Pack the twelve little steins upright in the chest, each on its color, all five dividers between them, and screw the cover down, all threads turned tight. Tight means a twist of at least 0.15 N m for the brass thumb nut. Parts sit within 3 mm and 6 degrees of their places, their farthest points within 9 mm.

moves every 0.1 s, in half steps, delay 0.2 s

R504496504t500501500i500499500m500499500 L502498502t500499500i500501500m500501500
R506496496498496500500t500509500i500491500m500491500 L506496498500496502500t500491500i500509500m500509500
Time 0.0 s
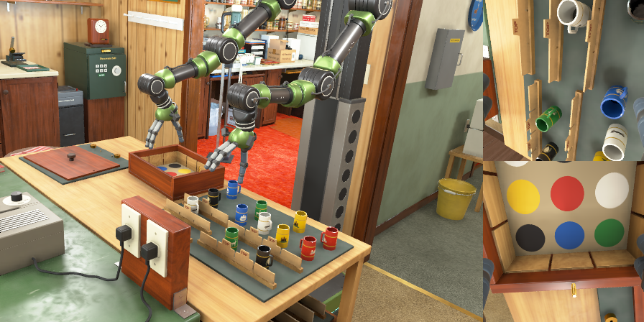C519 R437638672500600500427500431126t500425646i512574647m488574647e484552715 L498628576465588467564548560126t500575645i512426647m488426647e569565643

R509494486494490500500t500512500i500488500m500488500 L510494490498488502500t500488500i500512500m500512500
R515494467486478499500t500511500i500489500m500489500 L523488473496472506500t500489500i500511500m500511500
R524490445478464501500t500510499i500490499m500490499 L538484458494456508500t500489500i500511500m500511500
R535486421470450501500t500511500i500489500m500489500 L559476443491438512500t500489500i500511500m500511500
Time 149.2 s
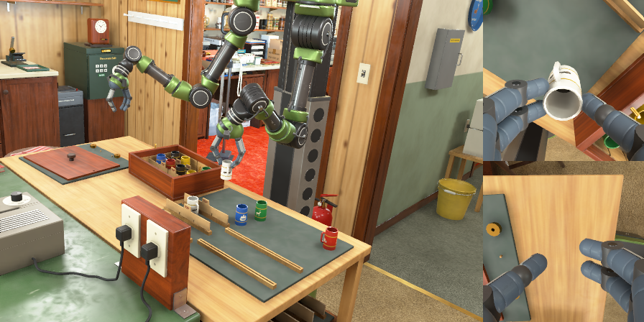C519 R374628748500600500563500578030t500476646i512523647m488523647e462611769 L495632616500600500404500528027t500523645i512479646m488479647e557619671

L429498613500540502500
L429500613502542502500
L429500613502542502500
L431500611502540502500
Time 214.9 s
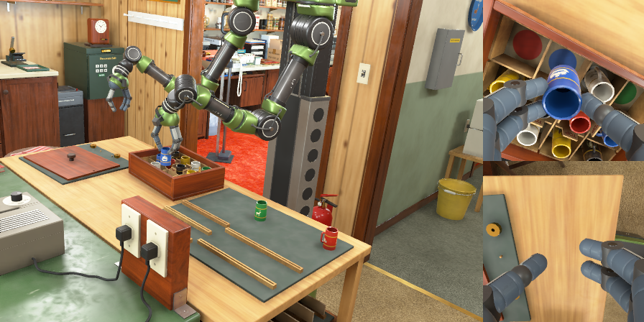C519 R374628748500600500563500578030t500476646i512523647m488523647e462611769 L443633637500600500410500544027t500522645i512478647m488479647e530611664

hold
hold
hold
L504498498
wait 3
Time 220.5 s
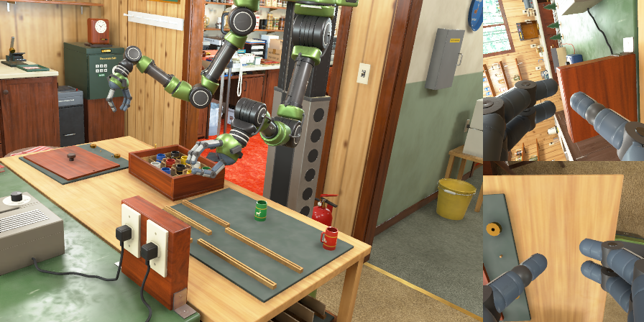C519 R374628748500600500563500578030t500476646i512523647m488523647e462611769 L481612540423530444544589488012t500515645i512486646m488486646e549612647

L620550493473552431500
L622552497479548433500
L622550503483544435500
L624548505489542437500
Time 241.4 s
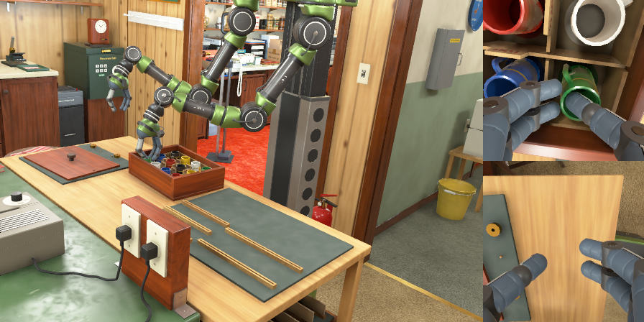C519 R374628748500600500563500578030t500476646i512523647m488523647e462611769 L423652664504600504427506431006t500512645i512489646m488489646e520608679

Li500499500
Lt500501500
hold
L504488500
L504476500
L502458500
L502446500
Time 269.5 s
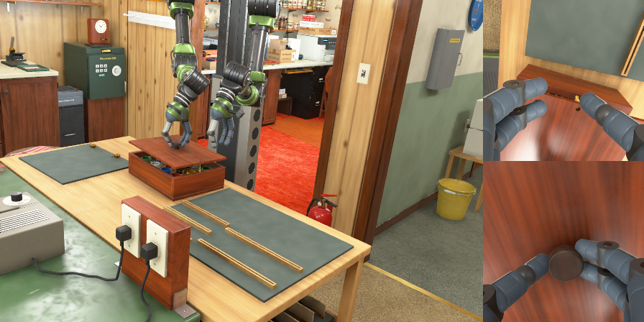C519 R450633653500600500581500559022t500481644i512519646m488520647e444576749 L490619624500600500440500420029t500524646i512477647m488477647e516594718

R496514504
R498516504
R500522504
R500526504
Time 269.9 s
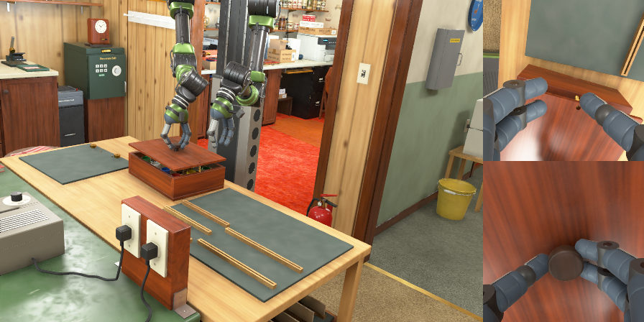C519 R450635654503600501581497558022t500481644i512519646m488520647e444576748 L490619624500600500440500420029t500524646i512477647m488477647e516594718

R500524504
R500520504
R500510504
hold
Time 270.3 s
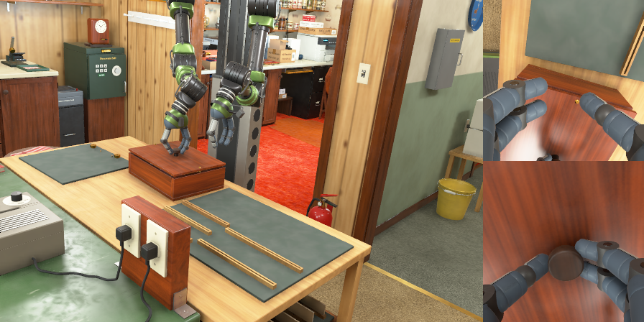C519 R450640654503600501581497558022t500481644i512519646m488520647e444576748 L490619624500600500440500420029t500524646i512477647m488477647e516594718

Rt500525489i500479491
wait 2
R500498502t500513496i500489497m500487496
Rt500500499i500499500m500499500
Rt500499500i500501500m500501500
Rt500498500i500503500m500503500
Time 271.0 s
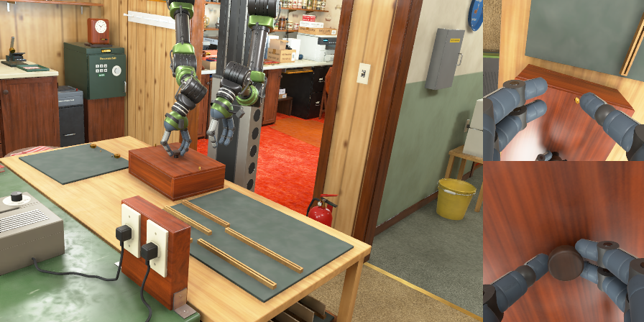C519 R450641654503600501581497558023t500479645i512519647m488520647e444576748 L490619624500600500440500420029t500524646i512477647m488477647e516594718

Rt500497500i500504500m500504500
Rt500494500i500507500m500507499
Rt500493500
Rt500496501
Rm500501500
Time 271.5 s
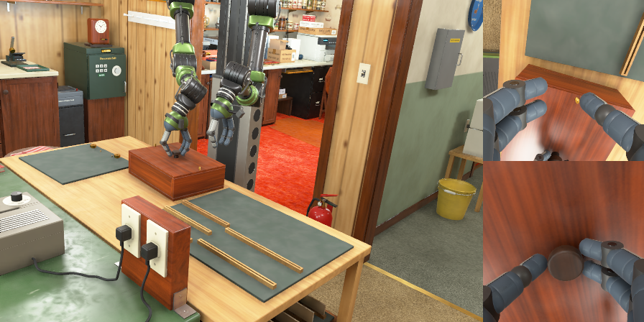C519 R450641653503600501581497558034t500474645i512525647m488526647e444576748 L490619624500600500440500420029t500524646i512477647m488477647e516594718

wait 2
L500496502
R498488504 L492498508500504500500t500501500i500499500m500499500
R498472506 L479500517500510500500
R485454513t500502500i500499500m500499500 L457504532500520500500
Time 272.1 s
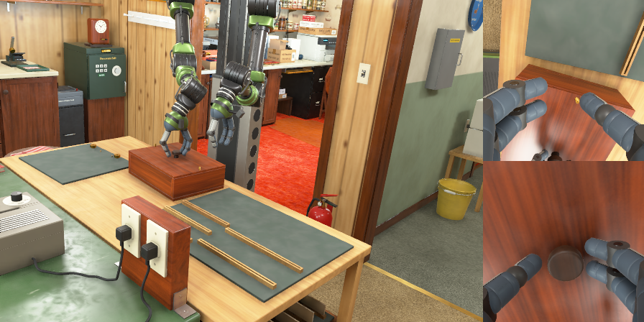C519 R450641654503600501581497558039t500471646i512528647m488528647e444576748 L490619624500600500440500420030t500524646i512477647m488477647e516594718

R465440526500502500500t500509498i500494499m500494499 L434506547500532500500
R440442541500508500500t500504500i500497500m500497500 L415508560500542500500
R420458555500514500500t500507498i500495499m500495499 L405508566500546500500
R403474564500520500500t500514495i500488497m500488497 L403508568500548502500
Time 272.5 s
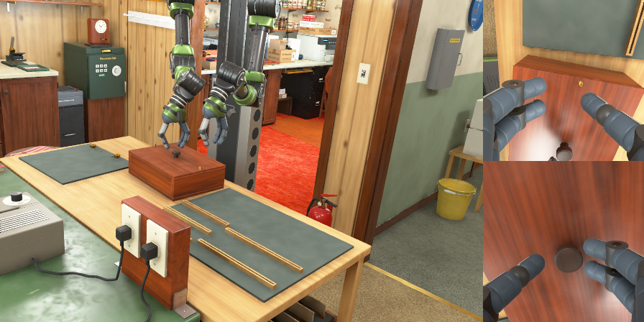C519 R445632657503600500582497557030t500477645i512524646m488525646e441580752 L480620631501600500427500432031t500525646i512476647m488477647e515595721

R393484569502520502500t500502500i500498500m500498500 L403508568500548502500
R389484573502520502500t500494502i500502501m500502501 L405510568500548502500
R389486575502518502500 L403510568500548500500
R389486575500520500500 L403510568502548500500
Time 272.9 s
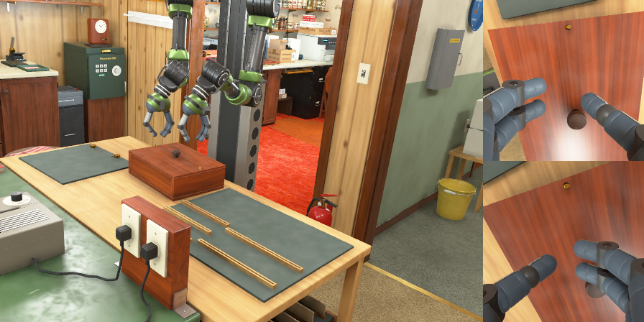C519 R426628669503600500588498547022t500481644i512520646m488520646e434587762 L462622643500600499410500456031t500525646i512476647m488477647e512596725

R389486575500520500500 L403508568502548500500
R387486575500520502500 L403508568500548502500
R387486575502518502500 L405508568500550502500
R387486575502518502500 L405510568500550502500
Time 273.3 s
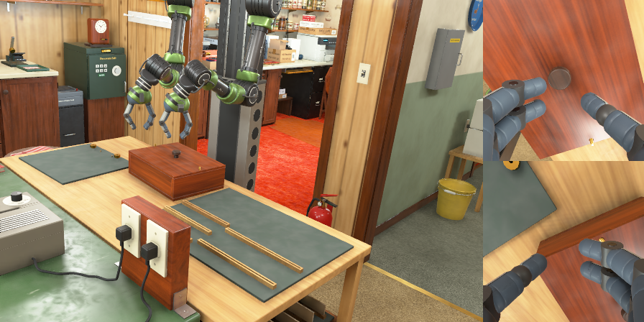C519 R406625682503600500594498535029t500476645i512522646m488523646e428591772 L445624655501600500401501485031t500525646i512476647m488477647e508595726

R389484575500518502500 L405508568502548500500
R389486575500520502500 L403510566502548500500
R389484575500520502500 L403510568502548502500
R389486575502520502500 L405508566500548502500
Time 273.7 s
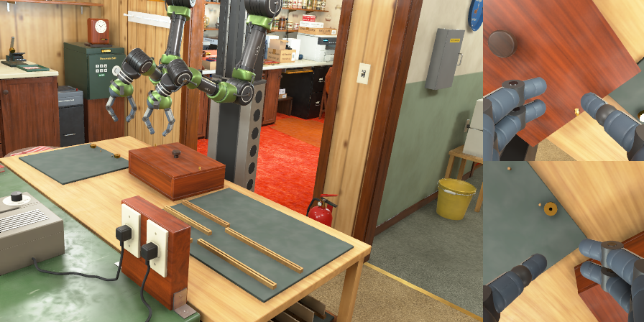C519 R386623696502600499597498524030t500476645i512522646m488523646e423594780 L427626667501600500401501516031t500525646i512476647m488477647e502594725

R389484575502518502500 L405508568500548502500
R389486573502518502500 L405508566500548500500
R389486573500518502500 L405510566500548500500
R389486573500520502500 L407508566502546502500
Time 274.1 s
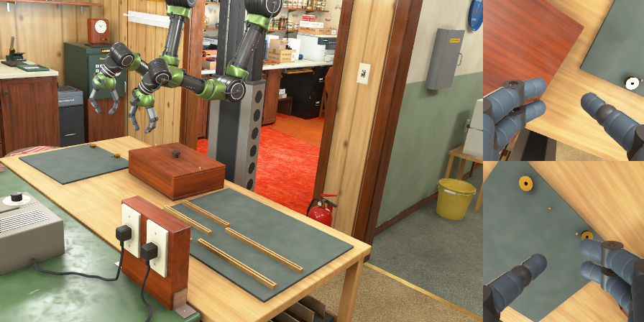C519 R366620709502600500599498513030t500476645i512522646m488523646e419595784 L410628679501600499410501545031t500525646i512476647m488477647e492591723

R389484575500520502500 L411508564502546502500
R391484575502520502500 L421510557502544502500
R391484573502518502500 L436514545500542502500
R393484571502518502500 L452530536500532502500
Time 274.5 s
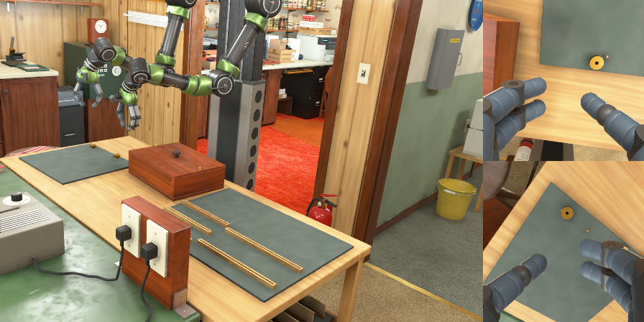C519 R345618722501600500600499500030t500476645i512522646m488523646e413594785 L393630691501600500427500568031t500525646i512476647m488477647e481585722

R395486571500518502500 L463556528500518500500
R407486562500516502500 L475580519
R430488549500512502500 L487592511
R459492530500508502500 L498588504500500502500
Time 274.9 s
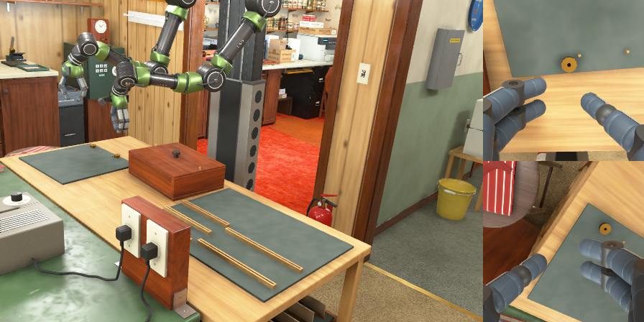C519 R326616735501600500599499489030t500476645i512522646m488523646e404592785 L385639696501600500438501578031t500525646i512476647m488477647e473581721

R483496513 L502570500
R498496504 L504546500
L506522500
hold
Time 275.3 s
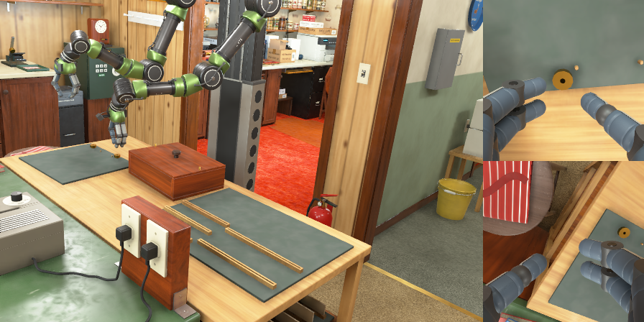C519 R320615739501600500599499486030t500476645i512522646m488523646e402591785 L385653697500600500438500578031t500525646i512476647m488477647e472580721

hold
hold
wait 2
R504498498 L504498500
R506498496 L506498498
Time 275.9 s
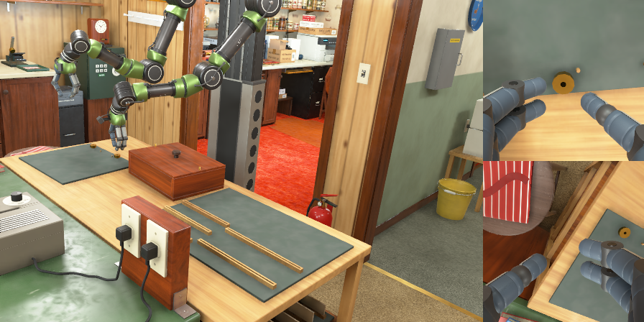C519 R320615739500600500599500486030t500476645i512522646m488523646e402591786 L385654697500600500438500578031t500525646i512476647m488477647e472580721

hold
hold
hold
L504506502
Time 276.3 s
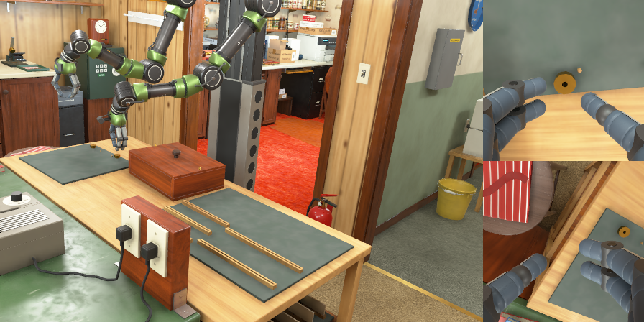C519 R320615738500600500599500486030t500476645i512522646m488523646e402591785 L385654696500600500438500578031t500525646i512476647m488477647e472580721

L502516502
L502530504
L500538504
L502538502
L502528502t500495500i500504500m500505500
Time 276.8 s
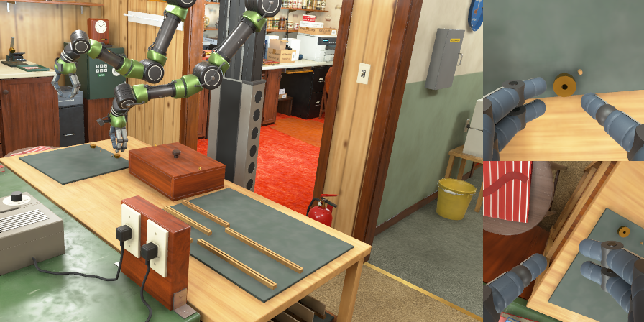C519 R320615738500600500599500486030t500476645i512522646m488523646e402591785 L385658697500600500438500578031t500525646i512476647m488477647e471579720

L502518500i500505500m500506500
Lt500495500i500505500m500506500
L502502500t500495500i500505500m500506500
Lt500495500i500505500m500506500
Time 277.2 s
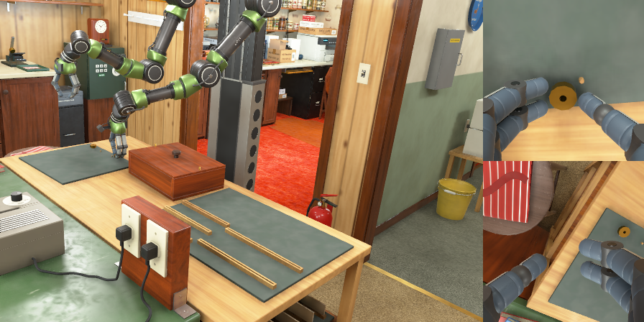C519 R320615738500600500599500486030t500476645i512522646m488523646e402591785 L385663697500600500438500578023t500521646i512480647m488481647e469577719

Lt500499500i500505500m500502499
Lt500500499i500505500
Lt500496498i500502499m500505498
R504498498t500499500i500502500m500501500 L502496502t500491497i500503498m500508498
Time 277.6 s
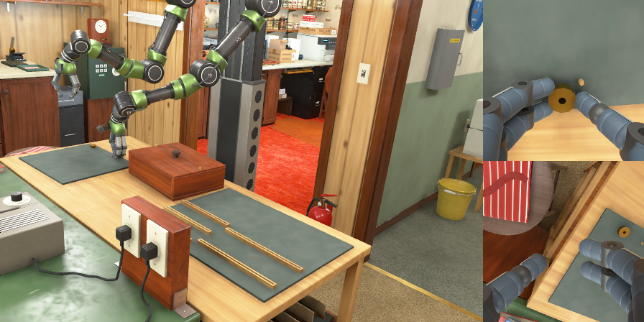C519 R320615738500600500599500486030t500476645i512522646m488523646e402591785 L385663697500600500438500578018t500519646i512484647m488484647e469577719

R514506495500492500500 L504480502t500490497i500504498m500508498
R529518487500484500500i500501500 L504460502i500505498
R551538478500470500500 L504426500i500506498
R569554469500460502500 L504396500m500508497
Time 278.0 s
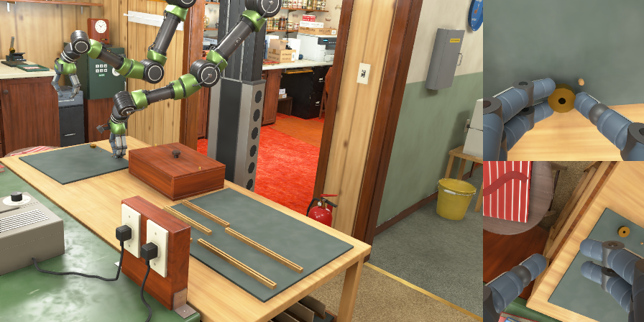C519 R321616738501600500599499488031t500475645i512524646m488523646e403592786 L385662697500600500438500578016t500517645i512484646m488484647e470578720

R580564461500452502500 L506376498
R584568458500448500500 L512374497t500491497i500507498m500509497
R584570458500448500500 L525392485500494500500t500490497m500510497
R582570458500448500500 L541420474500486500500t500489496i500508497
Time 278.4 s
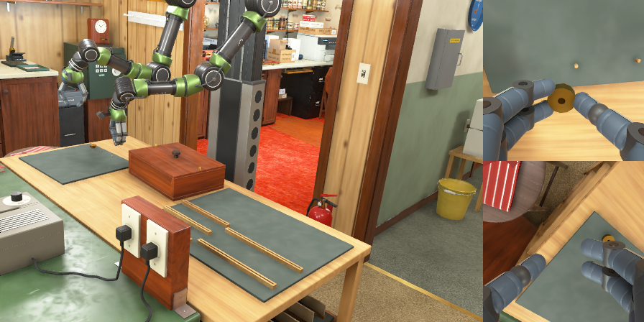C519 R333626732500600500599500513032t500475645i512524646m488524646e413595791 L385643697500600500438500578016t500517645i512484646m488484647e474582722

R574564463498448500500 L564450459500476498500
R561558471498452500500 L580470447500466498500
R551564478498466500500 L597480438500460500500m500511496
R541572482498480500500 L605484433500458500500
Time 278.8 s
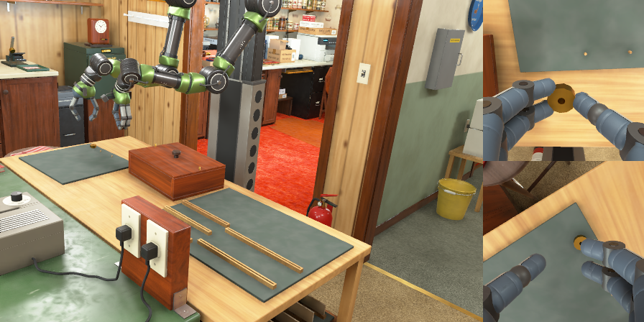C519 R346638724500600501589500545032t500475645i512524646m488524646e420597796 L393630691500600500430500572015t500517645i512484646m488485647e481586722

R529568487 L609484429500456500500
R514554493 L611484427500456500500
R506532498500500500500 L611484427500456500500
L611484427500458498500
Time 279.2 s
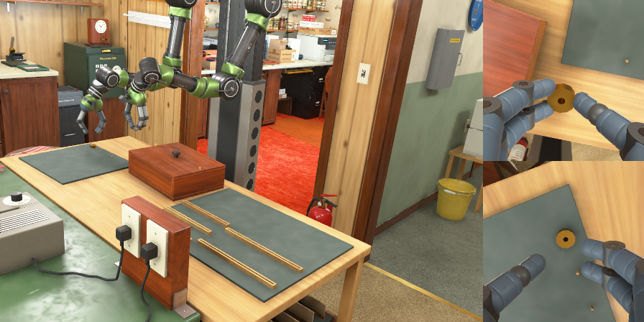C519 R353651721500600500583500555032t500475645i512524646m488524646e422598798 L411627679499600500414500551015t500517645i512484646m488485647e494591722

L611484429500456498500
L611484429500456498500
L611484429500456500500t500491497m500510496
L611486429500458498500t500490496i500508497
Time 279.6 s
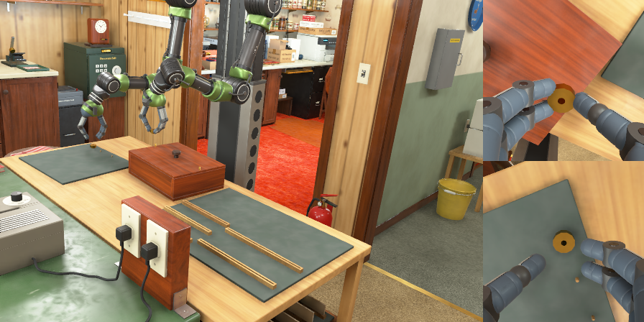C519 R353654721500600500583500555032t500475645i512524646m488524646e422598798 L431624665500600500403499525015t500517645i512484646m488485647e503594723

L609484427500458498500t500491497
L609484427498456498500t500489496
L609484429498456500500t500491497i500507497m500509497
L611484429498456500500t500490496i500508497
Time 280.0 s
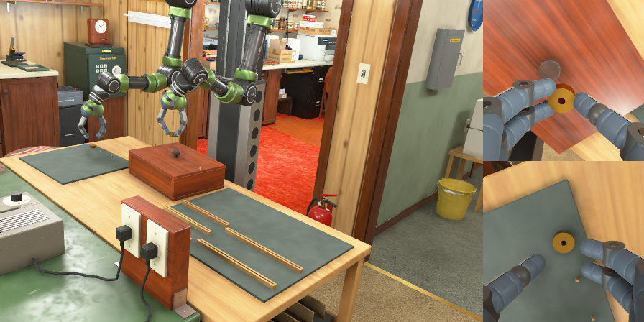C519 R353654721500600500583500555032t500475645i512524646m488524646e422598798 L450622651500600501400500499015t500517645i512484646m488485647e509594722

L611484429500456498500t500491497i500507498
L611484427500456498500t500492498i500506498m500508497
L609484429500456498500t500491497i500507498m500509497
L609484429498458500500t500492497m500508497
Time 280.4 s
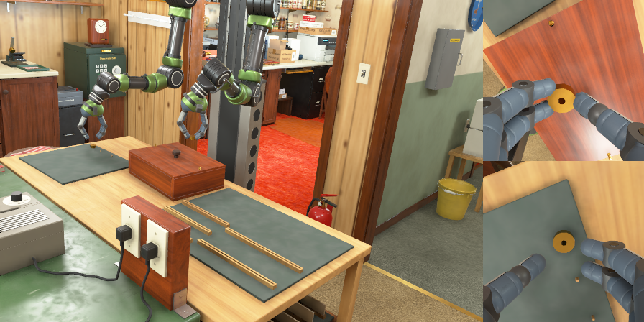C519 R353653721500600500583500555032t500475645i512524646m488524646e422598798 L470619638499600501404500471015t500517645i512484646m488485647e514594718

L607484431498458500500t500491497m500509497
L601484434498460498500t500490496i500508497m500510496
L582486448500468498500t500492498i500506498m500508498
L558490464500478498500t500491497m500508497
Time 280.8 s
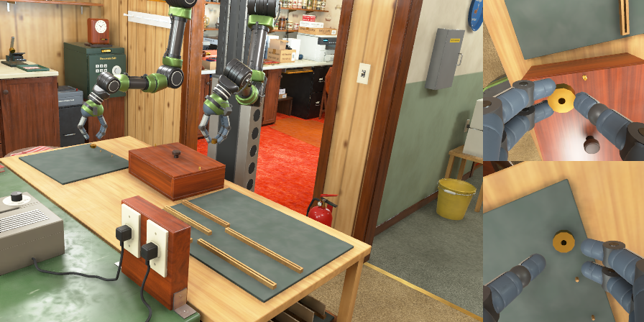C519 R353653721500600500583500555032t500475645i512524646m488524646e422598798 L489616624499600500415499447015t500517645i512484646m488485647e518592712

L531494481500488500500t500493498
hold
L502496500498498498500
hold
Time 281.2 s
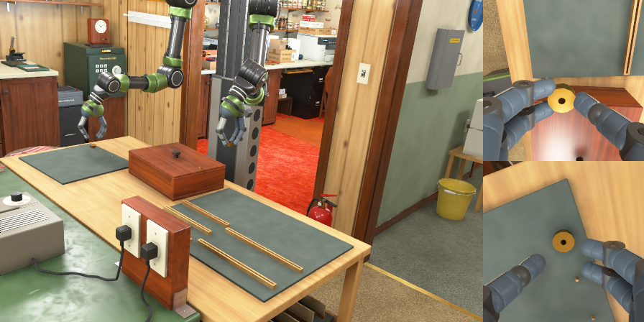C519 R353653721500600500583500555032t500475645i512524646m488524646e422598798 L499615618499600501423500436015t500517646i512484646m488485647e519591709

hold
hold
hold
R500500502 L498498504
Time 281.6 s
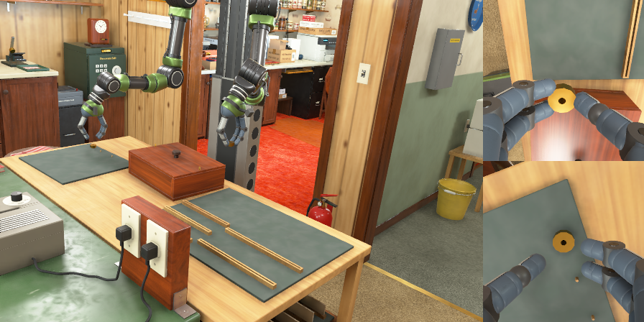C519 R353653721500600500583500555032t500475645i512524646m488524646e422598798 L499615617500600500423500436016t500517646i512484646m488485647e519591709

R498500504
hold
hold
hold
hold
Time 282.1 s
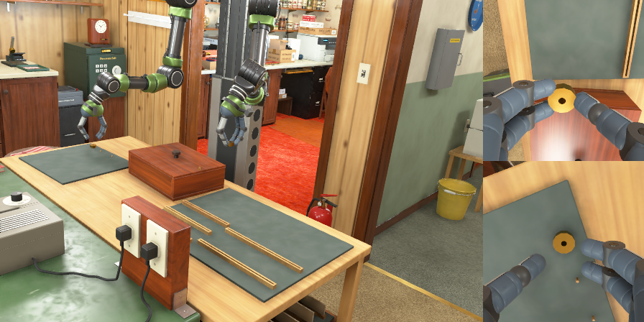C519 R353654721500600500583500555032t500475645i512524646m488524646e422598798 L499615618500600500423500436016t500517646i512484646m488485647e519591709

R500508502
R500518504
R498532504
R498540504
R500538504
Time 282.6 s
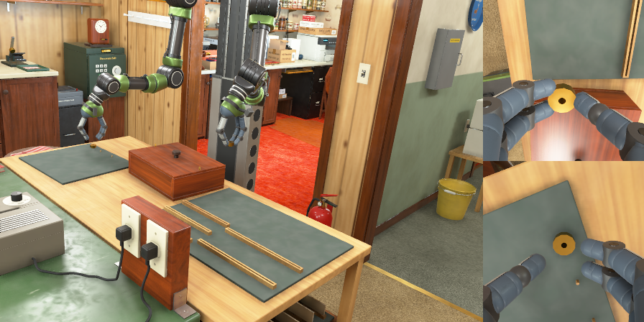C519 R353656721500600500583500555032t500475645i512524646m488524646e422598798 L499615618500600500423500436016t500517646i512484646m488485647e519591709

R500530504t500504500i500496500m500496500
R500518502t500505500i500495500
R500510502t500505500m500496500 L500498504
Rt500505500i500495500m500496500
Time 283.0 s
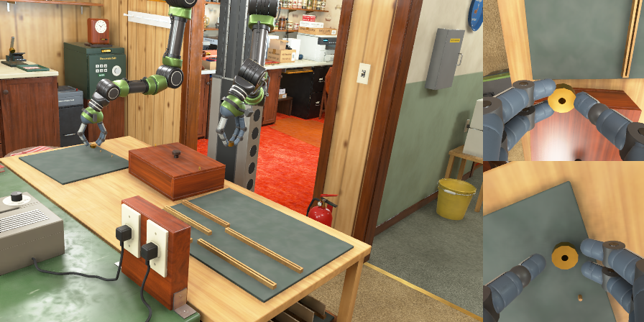C519 R353662721500600500583500555028t500477645i512522646m488522646e422597797 L499615618500600500423500436016t500517646i512484646m488485647e519591709

Rt500505500i500495500m500496500
Rt500505500i500495500m500496500
Rt500499500i500501500m500499500
Rt500504498i500497499m500497499
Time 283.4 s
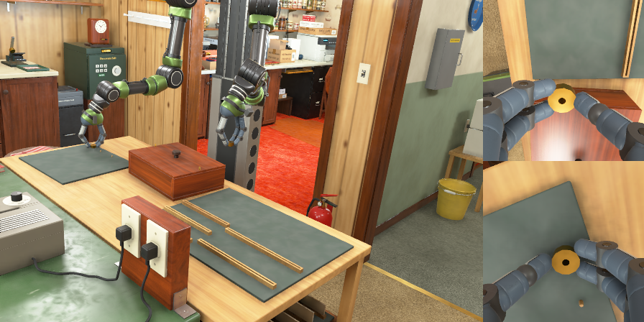C519 R353663721500600500583500555019t500482646i512518647m488518647e422597797 L499615618500600500423500436016t500517646i512484646m488485647e519591709

Rt500509497i500494498m500495498 L500496502
R500490502t500512495i500491497m500492497e498490498 L500488502e500488498
R500472502e498472498 L500470502e500472498
R500452502t500510496i500490496m500492497e498456498 L500452502e500456496
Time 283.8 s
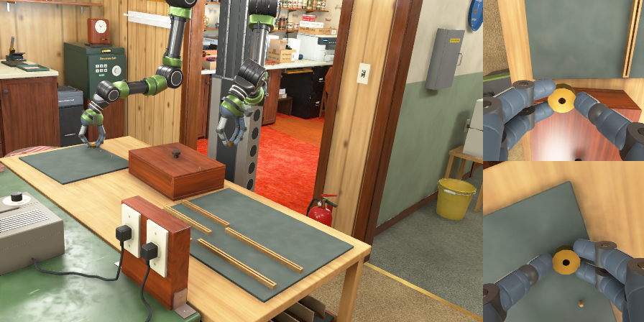C519 R353663721500600500583500555017t500483645i512518647m488517646e422597797 L499615618500600500423500436016t500517646i512484646m488485647e519591709

R500442502t500509497e498450498 L502442502e500448496
R502442502i500490497e498450498 L502442504e500448496
R502452502e498450498 L500452502e500450498
R500470502e498462498 L500468502e500462500
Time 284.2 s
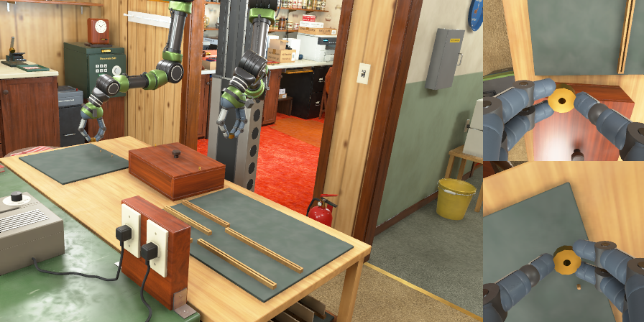C519 R353654721500600500583500555016t500484645i512517646m488517646e422589797 L499605618500600500423500436016t500517646i512484646m488485647e519582709

R500486502 L500486502t500492497m500507498
hold
hold
hold
